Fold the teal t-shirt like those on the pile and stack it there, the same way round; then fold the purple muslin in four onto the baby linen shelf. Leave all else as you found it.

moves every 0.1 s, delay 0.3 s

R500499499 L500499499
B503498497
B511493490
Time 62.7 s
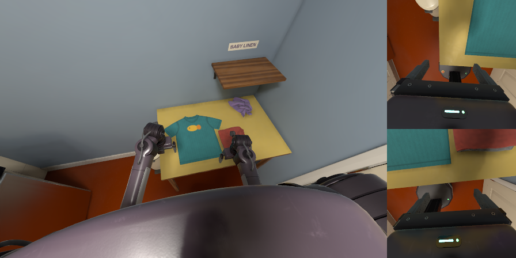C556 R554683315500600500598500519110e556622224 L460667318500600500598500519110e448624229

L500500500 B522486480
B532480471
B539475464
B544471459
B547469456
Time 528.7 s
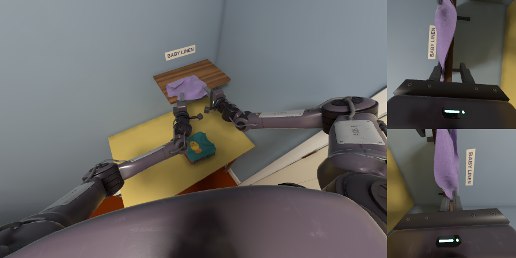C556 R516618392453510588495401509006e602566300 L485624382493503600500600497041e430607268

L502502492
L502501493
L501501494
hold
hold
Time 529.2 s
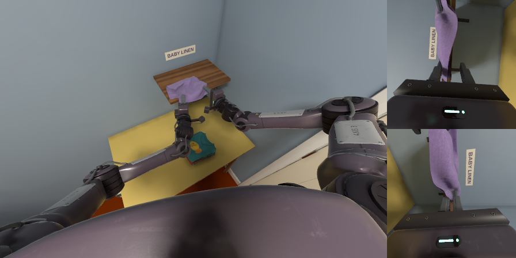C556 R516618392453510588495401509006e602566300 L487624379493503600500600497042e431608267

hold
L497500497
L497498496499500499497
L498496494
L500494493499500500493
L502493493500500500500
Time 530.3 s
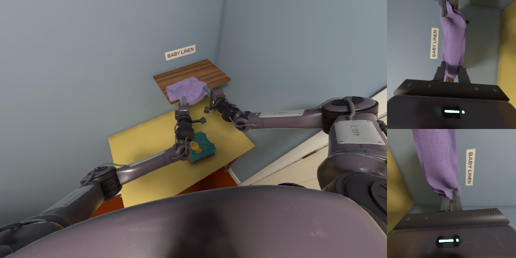C556 R516618392453510588495401509006e602566299 L488621374493504600500600496028e429608265

L498497500
L498499501500500500495
L498500501
L498501500500500500495
L498501499500500500495
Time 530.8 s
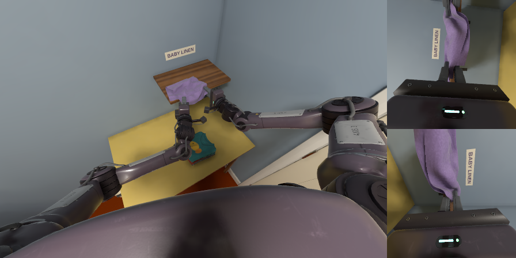C556 R516618392453510588495401509006e602566299 L488620374493504600500600496009e428608266

hold
L499500499
hold
hold
hold
L499498498501500499508
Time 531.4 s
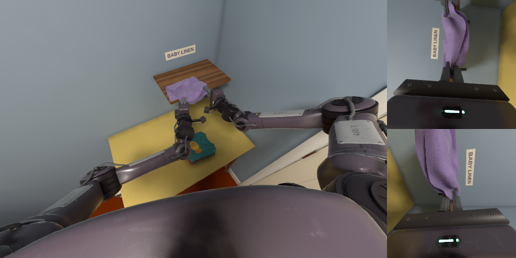C556 R516618392453510588495401509006e602566299 L487621375493504600500600496007e429608266

L499497498
L499497498501500500500
L499497498
L499498497
L499498495
L499498493
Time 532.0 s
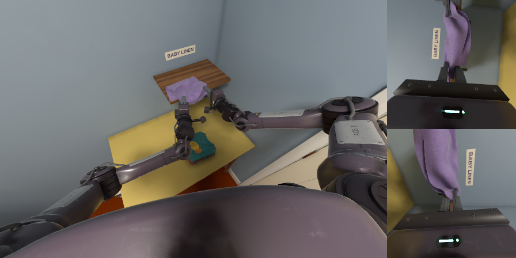C556 R516618392453510588495401509006e602566299 L487620375493503600500600497015e429608266

L499498493
L499499495
hold
hold
L500499498500500500493
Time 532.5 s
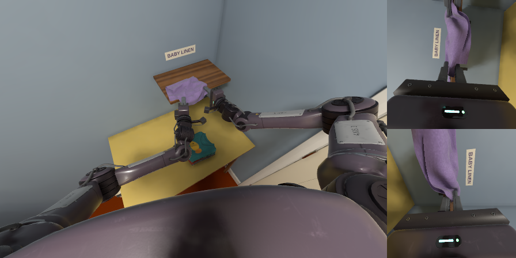C556 R516618392453510588495401509006e602566300 L487619373493503600500600497015e428609265

hold
L499500498
hold
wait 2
L499499498500500500495
hold
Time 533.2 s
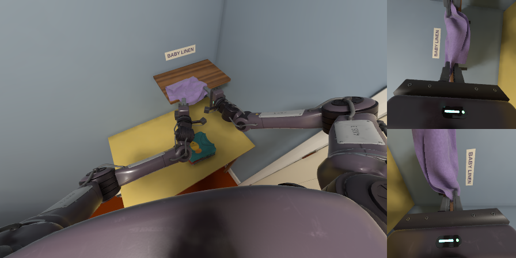C556 R516618392453510588495401509006e602566299 L488619372493503600500600497006e428609265

L499500498
hold
hold
hold
hold
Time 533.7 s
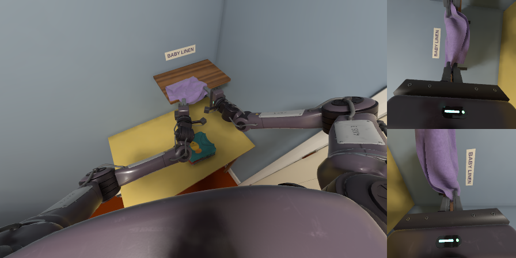C556 R516618392453510588495401509006e602566299 L487620372493503600500600497003e428609265

R500497498 L499495498500500499500e500497505
R500495497499500499500 L500491497
R500492496498500499500 L500488497499500499500
R501489496 L499488496498500499500
R501487497498500499500 L500486496498500499500
R500485497498500499500 L500485496498500499500
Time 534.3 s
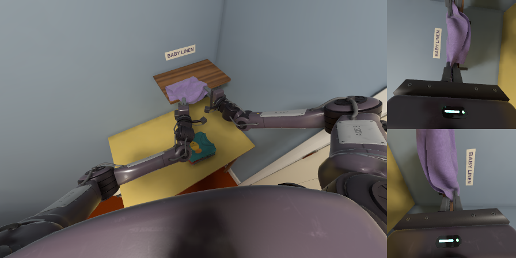C556 R516617392453512587494401510006e602565299 L488618372493504600501600496003e427608265

R501483497498500499500 L499483496498500499500
R501483496498500498500 L499482496498500499500
R501481497498500498500e505487498 L499481497
R500481497498500499500 L500481497498499499500
R500480497498500499500 L499480497
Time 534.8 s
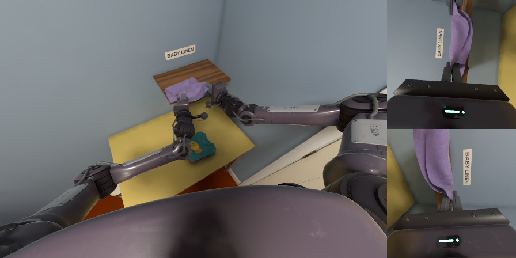C556 R518610391453516587492401514006e607561296 L488610371494508599503600492003e425607266

R500481497498500499500 L500480497498500499500
R500481498498500499500 L500481497
R499482498 L499482497499500499500e498494506
R499483498499500499500 L499484497499500499500
R499487498 L499486497499500499500
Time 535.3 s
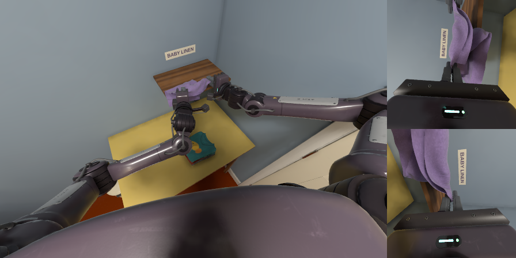C556 R518599390454520586490402518006e611554293 L488599370493512599505599488003e425605268

R500492498 L499491498499500499500
hold
hold
hold
hold
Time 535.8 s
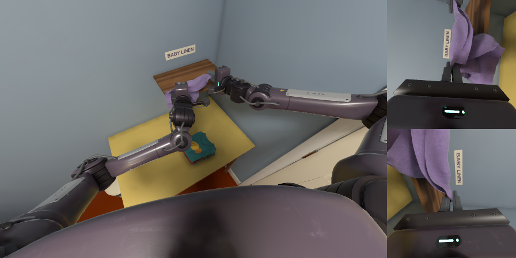C556 R518593390454522586489402519006e613552291 L488593369493515599506599486003e424603271

hold
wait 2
R498493499499500500500 L499494498
R498487499 L500488498499500500500
R499483498499500499500 L500484498
R500483497 L499483497498500499500
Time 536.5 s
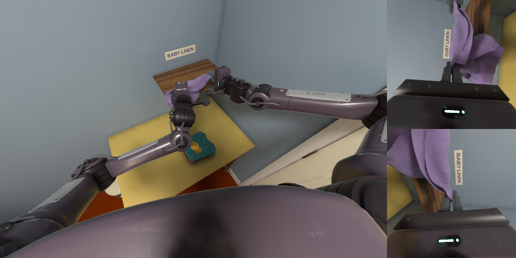C556 R518592390454523586489403520006e613551291 L488592369494514599506599486003e424603271

R500482497498500499500 L500481496
R500481497 L501480496499500499500
R500479497498500499500 L500479496498500499500
R500479496498500499500e500489499 L500478496498500499500
R500477495499500499500 L501477495499500499500
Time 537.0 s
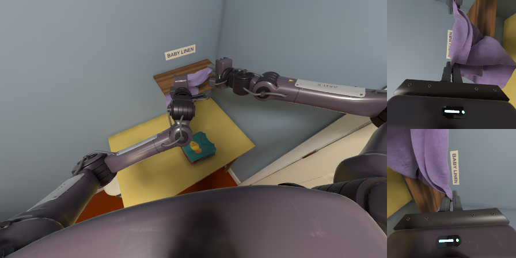C556 R518584389454525585488403522006e614549290 L489584369494517598507598483003e425601273

R501477494498500499500 L501477494499500499500
R502476494498500499500 L501476493498500499500
R502476494499500499500 L501476493498500499500
R501476494499500499500 L502476493
R501476494498500499500 L503476493499500499500e499474516
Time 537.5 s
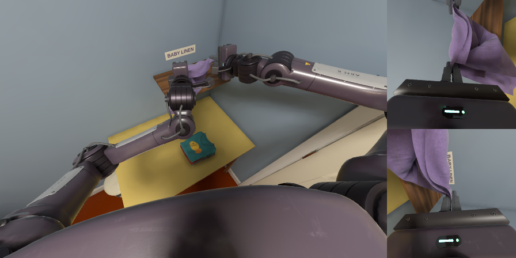C556 R519573388455529584486404526002e615544287 L489572367495520598509598480003e427595279

R501477493 L502476492498500499500e494467517
R502477492499500499500 L501477491e493468514
R503478490499500499500 L503478489499500499500e494471511
R503478490499500499500 L504478488499500499500e496477507
R504479490499500499500 L505478488498500499500e500485504
